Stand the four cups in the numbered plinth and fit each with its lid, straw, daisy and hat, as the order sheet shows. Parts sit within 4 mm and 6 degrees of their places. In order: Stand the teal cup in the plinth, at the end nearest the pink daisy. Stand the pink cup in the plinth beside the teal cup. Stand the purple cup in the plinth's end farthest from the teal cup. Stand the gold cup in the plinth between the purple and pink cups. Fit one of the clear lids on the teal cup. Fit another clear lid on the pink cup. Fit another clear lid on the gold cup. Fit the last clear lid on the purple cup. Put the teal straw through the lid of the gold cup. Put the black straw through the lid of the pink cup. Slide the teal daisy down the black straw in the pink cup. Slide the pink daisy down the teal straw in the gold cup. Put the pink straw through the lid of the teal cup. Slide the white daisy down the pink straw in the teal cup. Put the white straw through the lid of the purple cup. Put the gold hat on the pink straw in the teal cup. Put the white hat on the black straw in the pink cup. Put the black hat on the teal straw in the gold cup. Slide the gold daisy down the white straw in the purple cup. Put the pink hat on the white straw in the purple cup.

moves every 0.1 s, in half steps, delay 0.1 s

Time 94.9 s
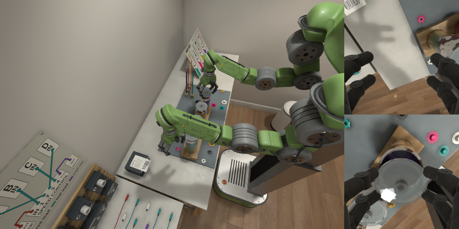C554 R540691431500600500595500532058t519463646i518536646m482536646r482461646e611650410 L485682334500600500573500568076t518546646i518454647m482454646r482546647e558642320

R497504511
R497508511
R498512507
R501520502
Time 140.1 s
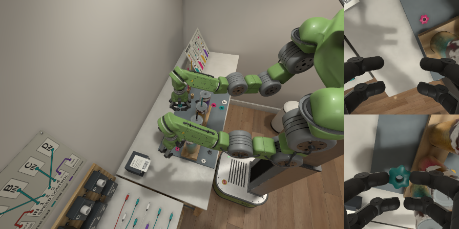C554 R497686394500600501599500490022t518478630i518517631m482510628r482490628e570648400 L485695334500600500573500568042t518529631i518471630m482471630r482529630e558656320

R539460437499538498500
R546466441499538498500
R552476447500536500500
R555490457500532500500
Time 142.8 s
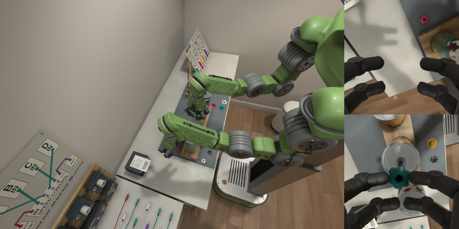C554 R518683378500600501584500446022t518478631i518517631m482510628r482490628e589646395 L485695334500600500573500568042t518529631i518471630m482471630r482529630e557656320

R503546501
R503546501
R504542501e503528503
R504530501e503514503
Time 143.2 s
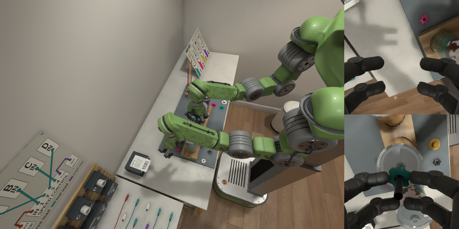C554 R518693378500600501584500446022t518478631i518517631m482510628r482490628e589653395 L485695334500600500573500568042t518529631i518471630m482471630r482529630e557656320

R503516501e501506504
R503506501e499502503
Re499502503
hold
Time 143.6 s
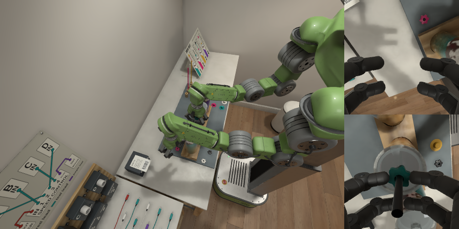C554 R518696377500600501584500446022t518478631i518517631m482510628r482490628e590655395 L485695334500600500573500568042t518529631i518471630m482471630r482529630e557656320

hold
Rt500502499i500497499
R503500501t500500499i500499500
Rt500499500i500501500m500501500r500499500
Rt500498500i500502500m500502500r500498500
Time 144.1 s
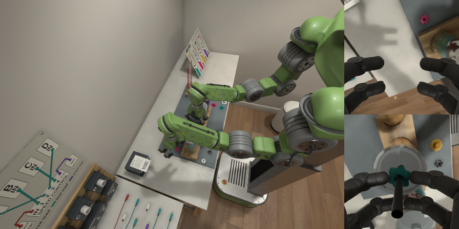C554 R518696378500600501584500446024t518477631i518517631m482510628r482490628e590655395 L485695334500600500573500568042t518529631i518471630m482471630r482529630e557656320

Rt500498500i500502500m500503500r500497500
Rt500497500i500503500m500504500r500496500
Rt500495500i500507500m500512501r500489501
Rt500498500i500506500m500512502r500489502
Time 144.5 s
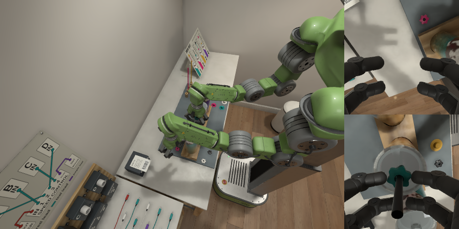C554 R518696378500600501584500446031t518474631i518521631m482515628r482485628e590655395 L485695334500600500573500568042t518529631i518471630m482471630r482529630e557656320

Rt500501500r500491502
Rr500495501
Rm500502501
hold
hold
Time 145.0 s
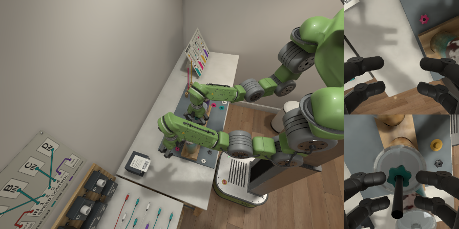C554 R518696378500600501584500446034t518475631i518525631m482525631r482475630e590655395 L485695334500600500573500568042t518529631i518471630m482471630r482529630e557656320

Rm500501500
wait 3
R504496501
R504490501
R503482501
R503464501
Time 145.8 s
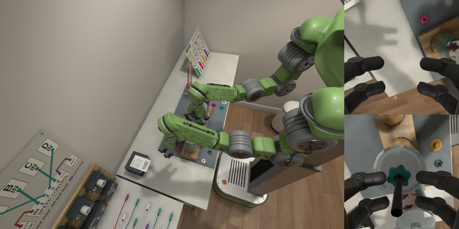C554 R518695378500600501584500446034t518475631i518525631m482525631r482475630e590654395 L485695334500600500573500568042t518529631i518471630m482471630r482529630e557656320

R503442501
R503432501
R503434501
R496446508500504500500
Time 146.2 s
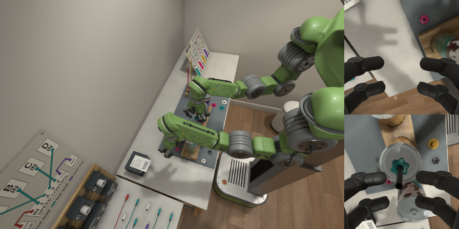C554 R518685378500600500584501446034t518475631i518525631m482525631r482475630e589647395 L485695334500600500573500568042t518529631i518471630m482471630r482529630e557656320

R480456517498510501500
R462464533498514501500
R446462553498516501500
R441462571499518503500
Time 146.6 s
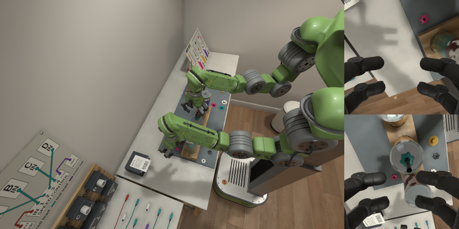C554 R514676381500600500581500441034t518475631i518525631m482525631r482475630e585640396 L485695334500600500573500568042t518529631i518471630m482471630r482529630e557656320

R444462587499520503500
R458470599499520503500
R475476607499520504500
R494486611499520504500
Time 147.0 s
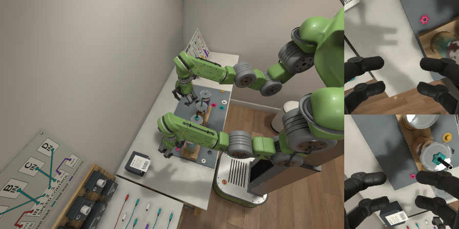C554 R502668398500600499572499431034t518475631i518525631m482525631r482475630e575633402 L485695334500600500573500568042t518529631i518471630m482471630r482529630e557656320

R509494613499518503500
R523500612501518502500
R533506609500518500500
R539512607500516500500
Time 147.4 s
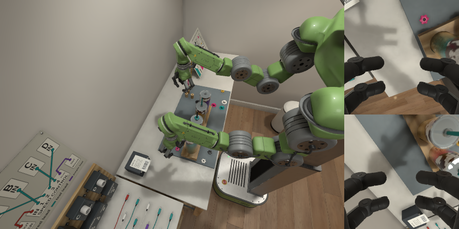C554 R502667421498600498562500421034t518475631i518525631m482525631r482475630e575632413 L485695334500600500573500568042t518529631i518471630m482471630r482529630e558656320

R544514605500514500500
R548516602502516499500
R551518599502516499500
R553520599501518497500
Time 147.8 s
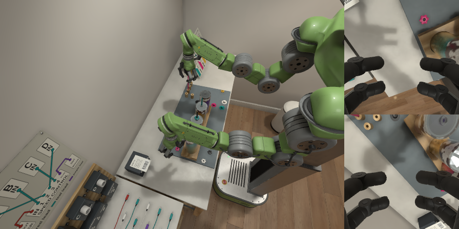C554 R510670443497600498552499415034t518475631i518525631m482525631r482475630e581635422 L485695334500600500573500568042t518529631i518471630m482471630r482529630e557656320

R552522597501520497500
R550524597501524497500
R548528598501532497500e513514542
R544528599501540497500
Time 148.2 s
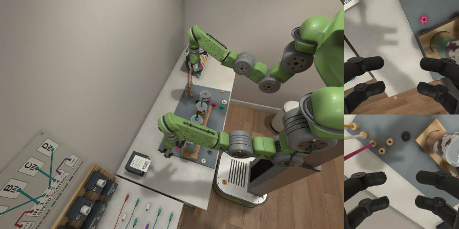C554 R522676467498600498536499407034t518475631i518525631m482525631r482475630e587639432 L485695334500600500573500568042t518529631i518471630m482471630r482529630e557656320

R541528600503546497500
R538524593503542497500
R538516578504530499500
R532508559502518499500
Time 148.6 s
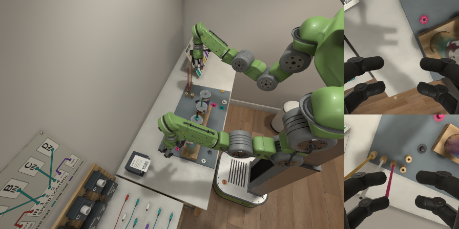C554 R529681485500600499510499400034t518475631i518525631m482525631r482475630e587641440 L485695334500600500573500568042t518529631i518471630m482471630r482529630e557656320

R523502539
R514502518502504499500
hold
hold
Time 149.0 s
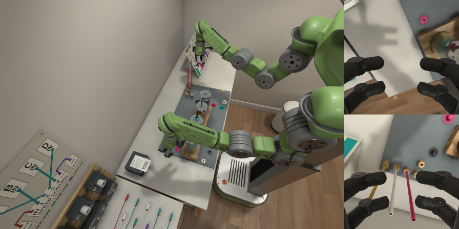C554 R534682495500600499501499400034t518475631i518525631m482525631r482475630e588642444 L485695335500600500573500568042t518529631i518471630m482471630r482529630e557656320

hold
hold
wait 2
R501496496
hold
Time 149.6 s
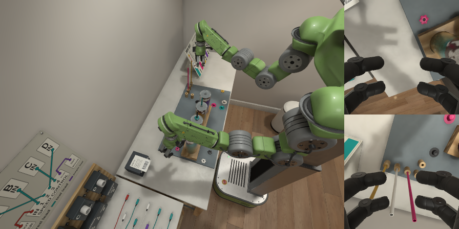C554 R534683495500600500501500400034t518475631i518525631m482525631r482475630e588642444 L485695334500600500573500568042t518529631i518471630m482471630r482529630e557656320

hold
hold
R504494499 L502494499
R504480499e498482501 L502482499e496480501
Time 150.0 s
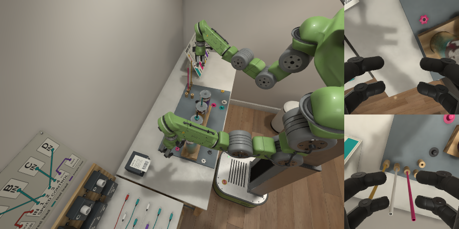C554 R534682494500600500501500400034t518475631i518525631m482525631r482475630e588642444 L485695334500600500573500568042t518529631i518471630m482471630r482529630e557656320

R502464499e498464501 L502464499e498462501
R501450497e498452501 L503452497e496452501
R503450497e498452501 L503452497e496452501
R503458497e498460501 L503458497e496458501
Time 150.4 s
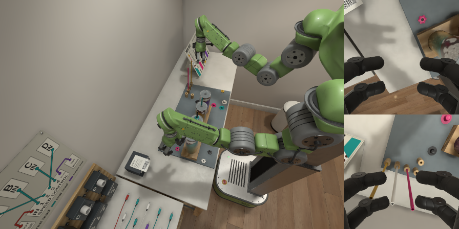C554 R534673494500600500501500400034t518475631i518525631m482525631r482475630e588633444 L485686334500600500573500568042t518529631i518471630m482471630r482529630e558647320

R501474497e498474501 L502472499e496472501
hold
hold
hold
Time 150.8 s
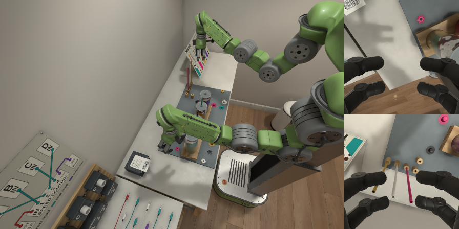C554 R534670494500600500501500400034t518475631i518525631m482525631r482475630e588630444 L485683335500600500573500568042t518529631i518471630m482471630r482529630e558643320

L501498497
hold
B499503500
B495514500
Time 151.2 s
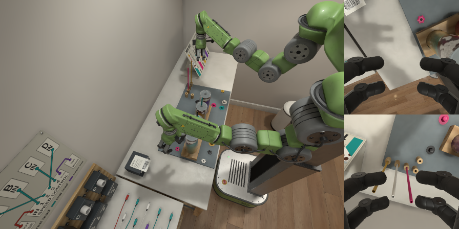C554 R534670494500600500501500400034t518475631i518525631m482525631r482475630e588630444 L485682334500600500573500568042t518529631i518471630m482471630r482529630e558643320

B489529500
R502492487 B485540500
B485542501
B487536501
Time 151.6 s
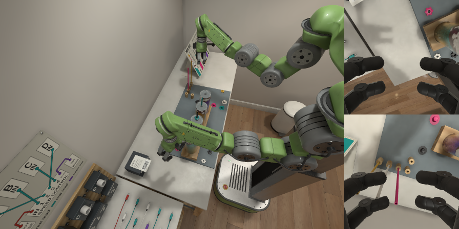C554 R534670479500600500501500400034t518475631i518525631m482525631r482475630e588630428 L485682319500600500573500568042t518529631i518471630m482471630r482529630e558644304

B492522500
hold
hold
hold
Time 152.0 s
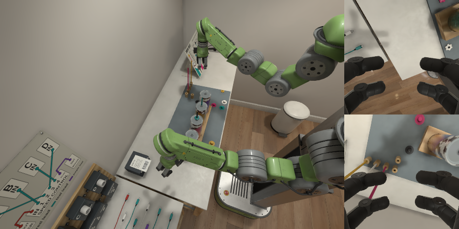C554 R533669470500600501501501400034t518475631i518525631m482525631r482475630e588630423 L485683310500600501573500568042t518529631i518471630m482471630r482529630e557643298

hold
hold
hold
hold
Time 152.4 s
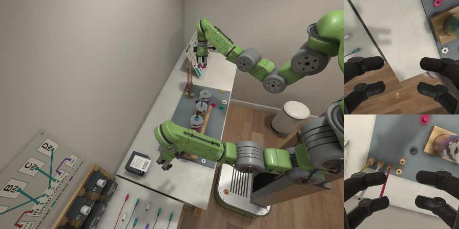C554 R534671474500600499501499400034t518475631i518525631m482525631r482475630e588630423 L485682315500600499573501568042t518529631i518471630m482471630r482529630e558643299

hold
hold
hold
Rt500503500i500497499m500497500r500502500 L499504511500506500500t500497500i500503500m500503500r500497500
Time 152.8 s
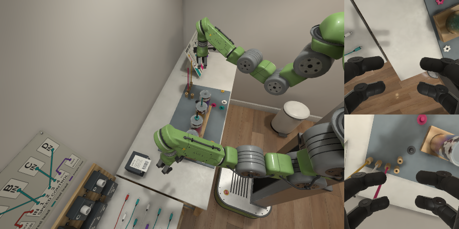C554 R534670473500600500501500400034t518475631i518525631m482525631r482475630e588630423 L485683313500600500573500568042t518529631i518471630m482471630r482529630e557643299

Rt500505500i500494499m500495500r500505500 L495514510500514500500t500496499i500503499m500503499r500497499
Rt500505500 L488526514500526500500t500493498i500508497m500508497r500492497e486510509
Ri500495500m500495500r500505500 L483536520500538500500t500499500i500501500m500501500r500499500
Rt500502500i500496500m500495500r500505500 L481542525501550502500t500497499i500506498m500506498r500494498
